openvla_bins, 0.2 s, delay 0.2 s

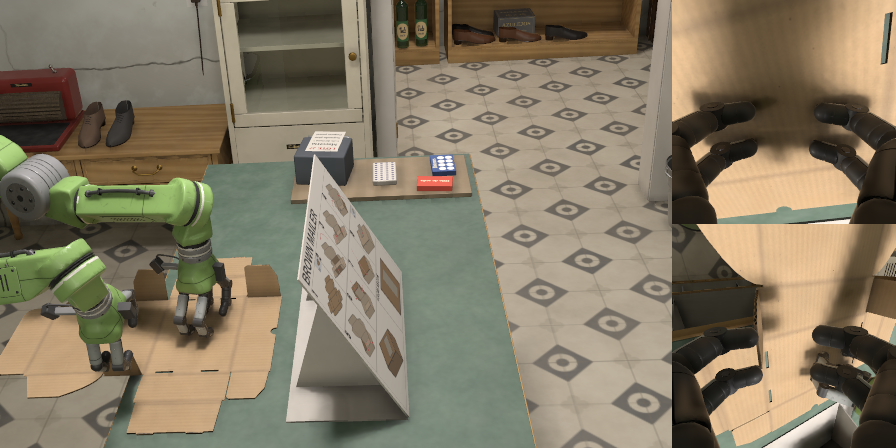R -357 198 1495, 8 52 85, 0 -85 53, 41, tips 19 -27 128, 18 30 131, -18 30 130, -18 -27 128. L -235 185 1650, 7 88 48, 28 -48 84, 45, tips 19 31 131, 18 -30 130, -18 -31 131, -18 31 130. Base. Camera 949, -6 -87 -49

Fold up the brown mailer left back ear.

129 123 147 120 128 129 91 128 127 128 128 128 128 128 128 128 128 126 129 128 128 128 128 128 128 107 128 128 128 128 127 128 128 128 128 128 128 128 128 128 128
